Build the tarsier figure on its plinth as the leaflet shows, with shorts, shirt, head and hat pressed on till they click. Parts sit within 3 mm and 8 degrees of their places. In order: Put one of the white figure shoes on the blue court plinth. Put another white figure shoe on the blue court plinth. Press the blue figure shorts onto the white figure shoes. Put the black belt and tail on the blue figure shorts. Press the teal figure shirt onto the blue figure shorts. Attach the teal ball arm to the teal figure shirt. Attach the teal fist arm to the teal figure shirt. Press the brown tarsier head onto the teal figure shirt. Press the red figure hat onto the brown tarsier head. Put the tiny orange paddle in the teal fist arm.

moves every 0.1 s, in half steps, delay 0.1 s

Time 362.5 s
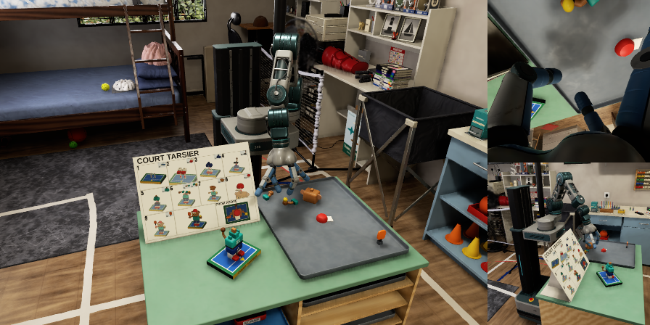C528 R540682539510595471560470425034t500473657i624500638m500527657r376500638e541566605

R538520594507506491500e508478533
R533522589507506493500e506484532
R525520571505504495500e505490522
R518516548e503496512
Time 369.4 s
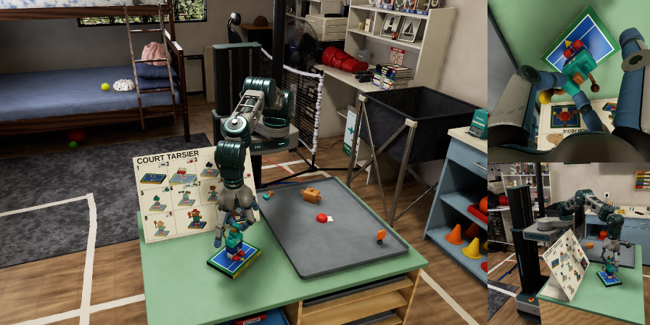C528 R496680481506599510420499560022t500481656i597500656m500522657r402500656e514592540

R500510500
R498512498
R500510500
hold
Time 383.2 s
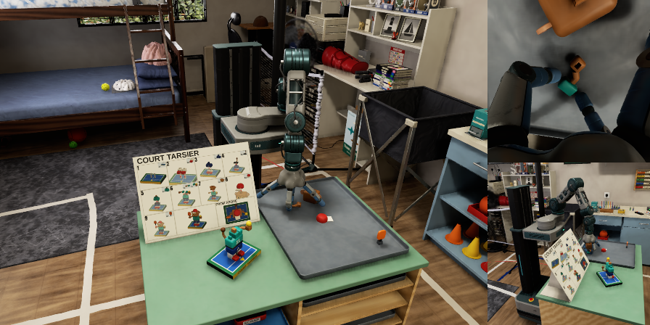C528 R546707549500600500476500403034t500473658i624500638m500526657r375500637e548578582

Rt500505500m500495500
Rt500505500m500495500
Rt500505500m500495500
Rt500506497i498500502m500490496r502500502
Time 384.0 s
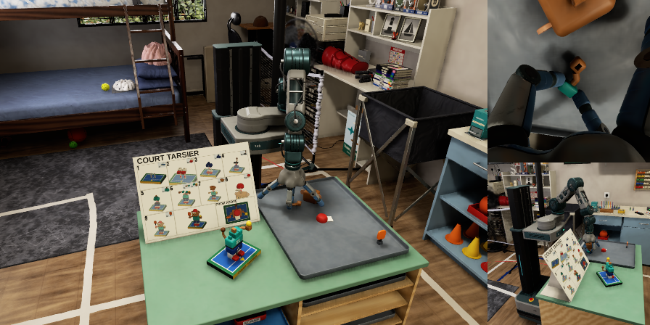C528 R546703548500600499476499403022t500480657i618500643m500520657r382500643e548575584

R491430463485512494500i493500505r507500505
R487432441481528490500i493500505r507500505
R485440425476540487500i493500505r507500505
R481448414476548483500i493500504r507500505
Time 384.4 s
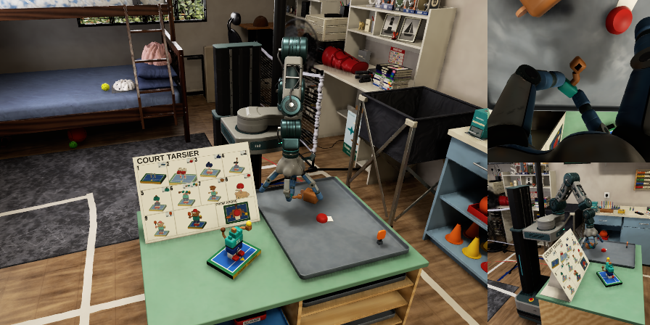C528 R544689536505599485458488410022t500480657i610500649m500520657r390500649e546568591

R477456410480552482500i493500504r507500504
R472462409484556482500i493500504r506500503
R468466409488558483500
R461468412492560483500i495500503r505500502e484512472
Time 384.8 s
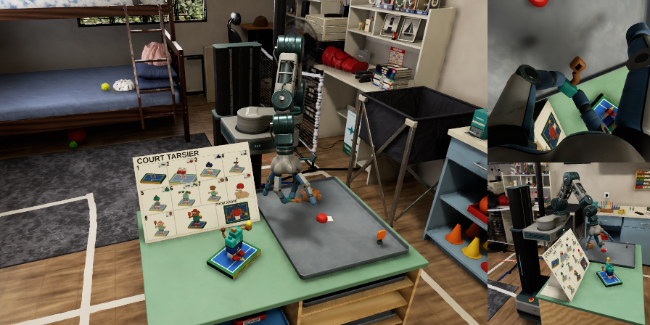C528 R538680517508595470424486437022t500480657i602500653m500520657r397500653e542568587

R455472413496560482500i495500503r505500502
R450476420498560482500
R444480422500562484500
R436482427500562484500
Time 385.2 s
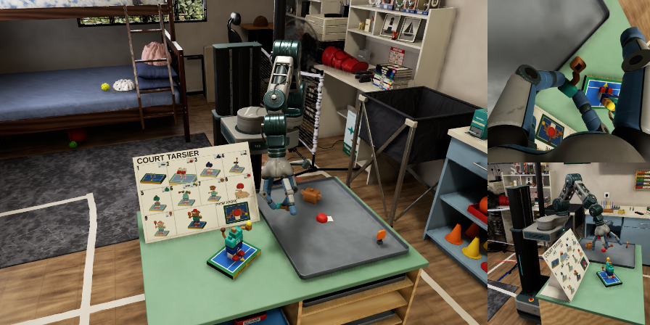C528 R527675499504594466403496477022t500480657i598500656m500520657r402500655e538571577

R429484432502560484500
R423488435506560485500
R420492439512560486500
R416498444521558487500
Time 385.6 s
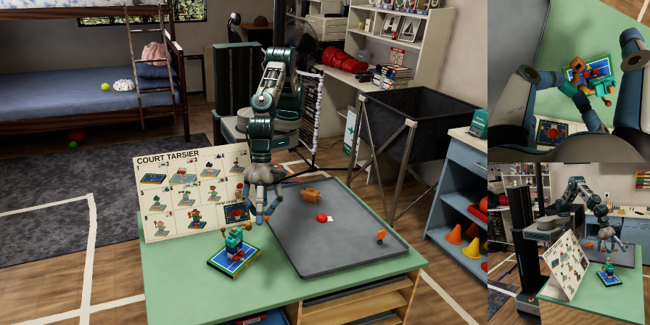C528 R511672485500595470403507523022t500480657i597500656m500520657r402500655e530575565

R415502446527554491500
R415512448531548492500e437566401
R424522455533540494500
R448532472526524497500
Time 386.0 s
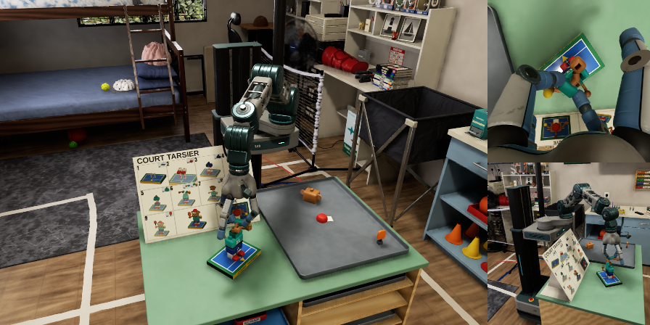C528 R493675475500600493418503558022t500480657i597500656m500520657r402500655e517588544

R474534485514510498500
R494522497
hold
R500500500
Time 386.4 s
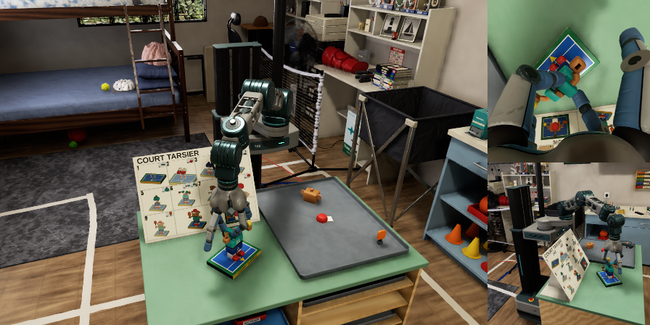C528 R490680474500600500421500561022t500480657i597500656m500520657r402500655e513594539

hold
hold
hold
R500502500498500502500
R500506500
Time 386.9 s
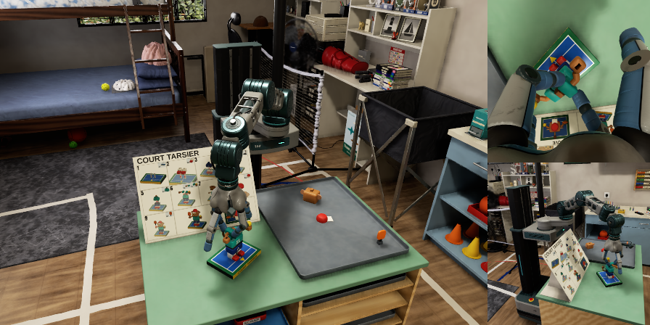C528 R490680473500600499421500561022t500480657i597500656m500520657r402500655e513593539

R502508500498500502500
R500510500
R500512500
R500512500
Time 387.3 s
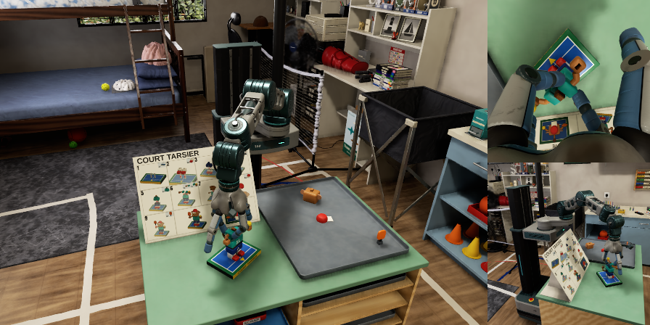C528 R490682473499600498421500561022t500480657i597500656m500520657r402500655e514594539

hold
R500502500
hold
hold
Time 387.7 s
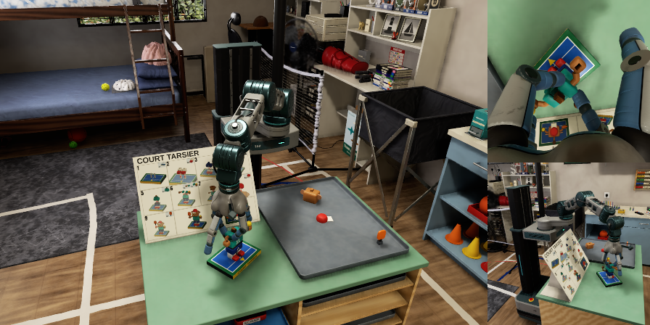C528 R490683473499600498421500561022t500480657i597500656m500520657r402500655e514594539

R500508500
R500514500
R500512500
hold
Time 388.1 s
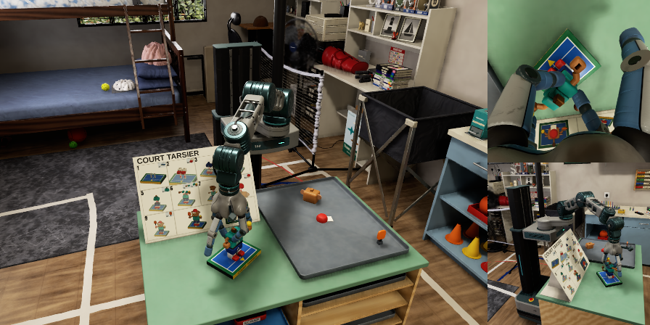C528 R490685473499600499421500561022t500480657i597500656m500520657r402500655e513595538

hold
R500502500t500512494m500479489
Rt500504498m500493497
Rt500499500m500501500
R500498500t500497500m500503500
R500480500t500495500m500505500
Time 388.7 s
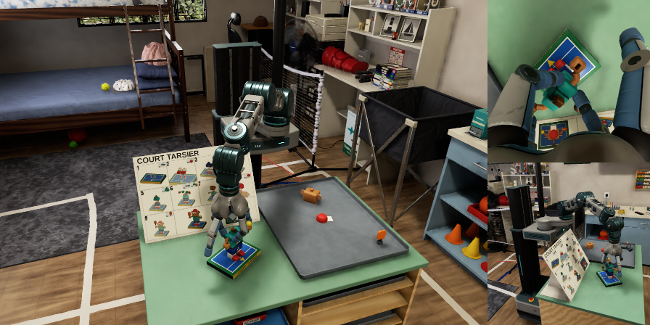C528 R490685473499600498421500561025t500478657i597500656m500522657r402500655e513595538

R502462504498500500500t500482500i513500493m500518500r488500494
R515456520490496501500i515500491r482500490
R529462539480490502500t500489500i515500491m500512500r485500491
R543476553476480503500i514500490r486500490
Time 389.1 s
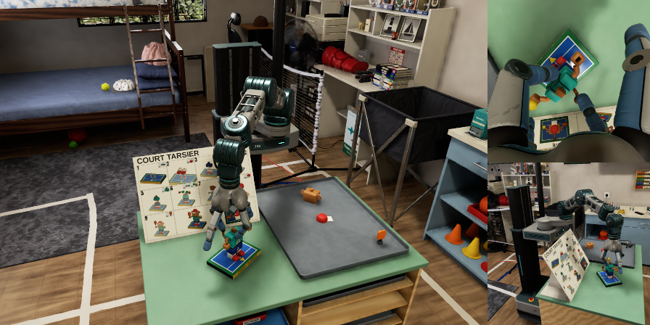C528 R492678476498600493420503559056t500462657i609500650m500537657r390500649e518587547

R546488559476474503500i512500491r489500491
R546496561478472505500i510500492r491500493
R548498563483470506500
R550500564485468506500e535470574
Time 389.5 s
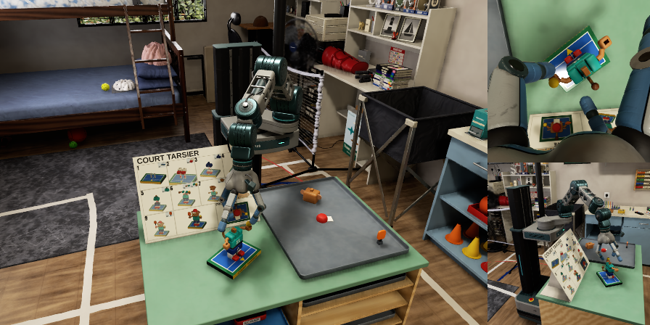C528 R502675488498597475410509542060t500461657i622500640m500539657r378500640e527576564

R550502564487466506500r499500499e529474573
R551502566491466507500i501500499e529474567
R553502566495464507500
R552504564499464508500
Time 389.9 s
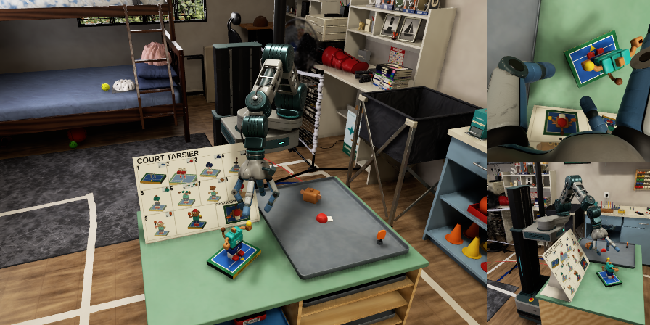C528 R513675502501594466402507517060t500461657i624500638m500539657r376500638e533570579

R550506564501466508500
R553506566503466508500
R552506564503464508500
R550506564503464506500
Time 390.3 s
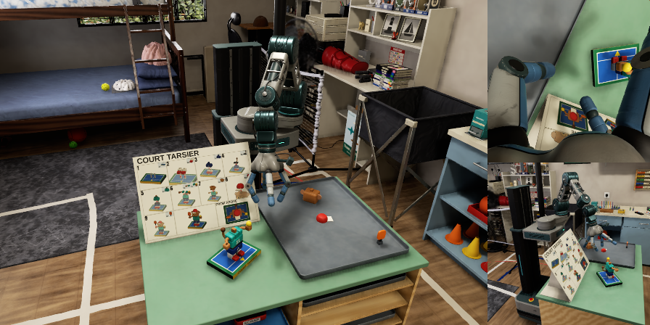C528 R524676516504594467400501490060t500461657i624500638m500539657r376500638e538566589

R550506564501464506500
R552508564501464506500
R552508564503464506500
R552508564503464506500e516494544
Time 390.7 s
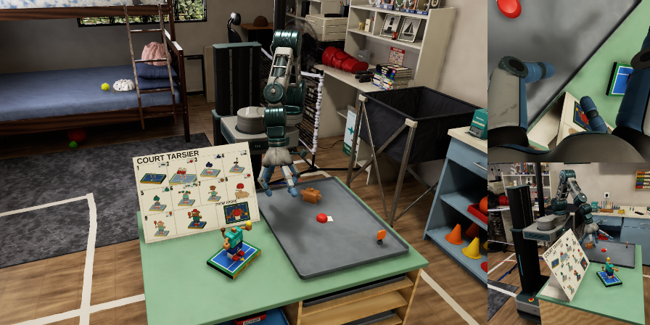C528 R536678530508595469407496464060t500461657i624500638m500539657r376500638e542563598

R550508564502464504500
R553508566502464502500
R552508564502466502500
R552510564500466502500
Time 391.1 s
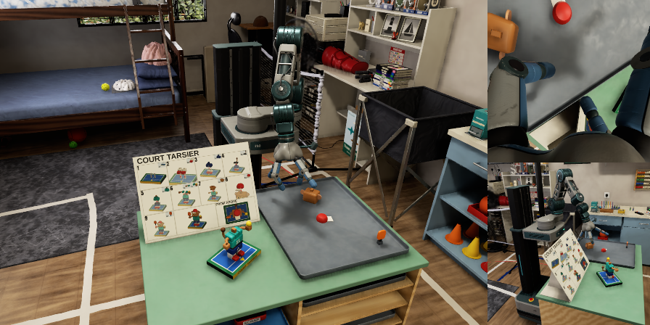C528 R547680544513595473420494440060t500461657i624500638m500539657r376500638e545561607

R553510568500464502500
R555510570500464502500
R555512568498468502500
R545512557498476502500
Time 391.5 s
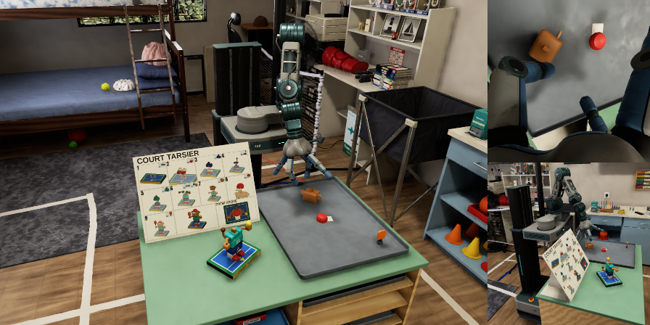C528 R559682558518595476439492421060t500461657i624500638m500539657r376500638e548560614

R533508542500486502500
R517504522
R505502507
hold
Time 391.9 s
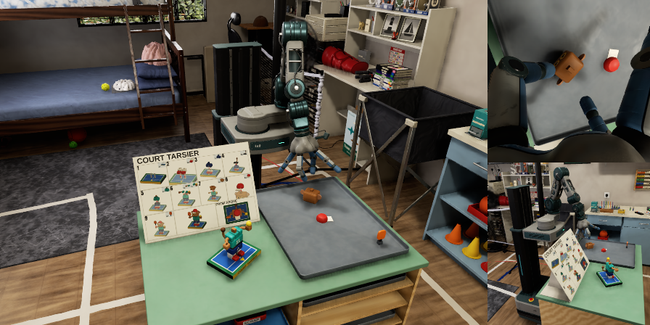C528 R565683566519595477446491416060t500461657i624500638m500539657r376500638e549559617

hold
hold
R507516491509500509500
R514532482520500518500
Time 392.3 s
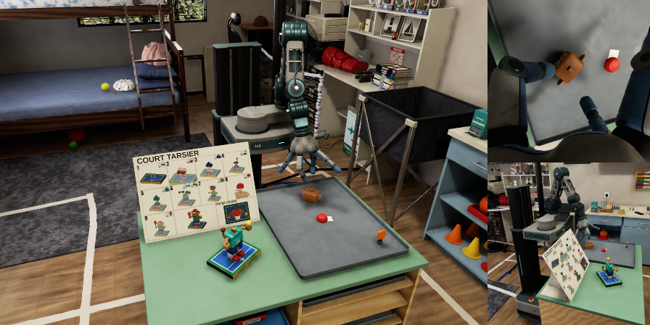C528 R565684566519596478446491416060t500461657i624500638m500539657r376500638e550560615

R519542477525500521500e539534441
R518544480525500521500
R513546488520500518500
R509550489514500512500
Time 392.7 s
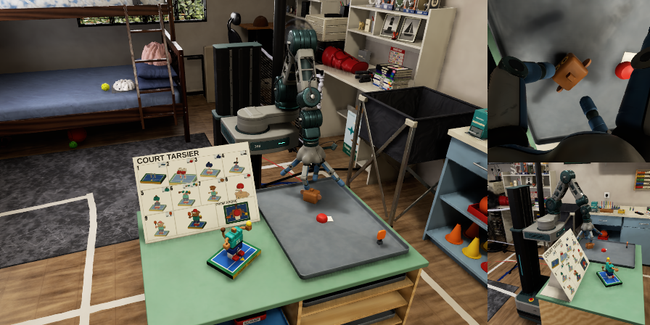C528 R568693562504600496447498415060t500461657i624500638m500539657r376500638e559568601

R503544494
R502532498
R500516500
hold
